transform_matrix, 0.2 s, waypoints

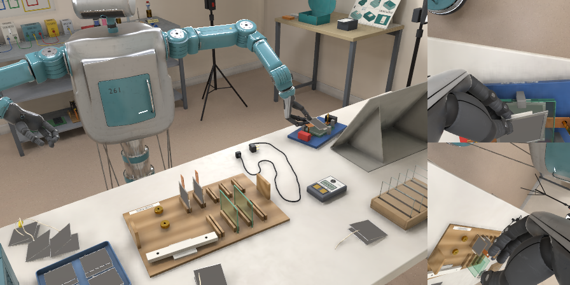R 493 -281 271, 80 42 -43, -59 70 -41, 22, tips 15 29 125, 24 65 125, 6 66 125. L 359 681 65, 45 74 -50, 14 49 86, 0, tips 16 -40 124, 25 -51 126, 7 -54 124. Base. Camera 1555 -124 785, -82 27 -50, 34 94 -6
right matrix: -0.123 -0.587 0.800 0.493 -0.582 0.696 0.421 -0.281 -0.804 -0.414 -0.427 0.271; gripper: 0.022; thumb: 0.015 0.029 0.125; index: 0.024 0.065 0.125; middle: 0.006 0.066 0.125
left matrix: -0.882 0.143 0.450 0.359 0.458 0.489 0.742 0.681 -0.114 0.860 -0.497 0.065; gripper: 0.000; thumb: 0.016 -0.040 0.124; index: 0.025 -0.051 0.126; middle: 0.007 -0.054 0.124
base: 0.000 0.000 0.000

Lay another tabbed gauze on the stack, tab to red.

right matrix: -0.123 -0.587 0.800 0.493 -0.582 0.696 0.421 -0.281 -0.804 -0.414 -0.428 0.271; thumb: 0.015 0.029 0.124
left matrix: -0.888 0.187 0.420 0.361 0.447 0.569 0.690 0.682 -0.110 0.801 -0.589 0.050; thumb: 0.017 -0.051 0.121; index: 0.022 -0.045 0.124; middle: 0.006 -0.049 0.122
